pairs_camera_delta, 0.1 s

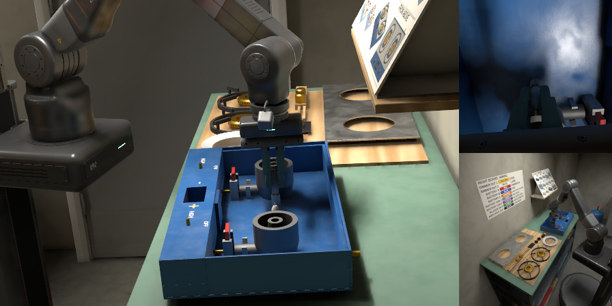R 83 52 1406, 8 94 34, -100 6 7, 11. Base. Camera 1416, -8 -94 -34

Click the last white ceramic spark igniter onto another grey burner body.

position x=+0 y=+4 z=+1 rotation rx=+0.0 ry=+0.0 rz=+0.1 grip=-11 | base forward=+0 left=+0 turn_left=+0.0
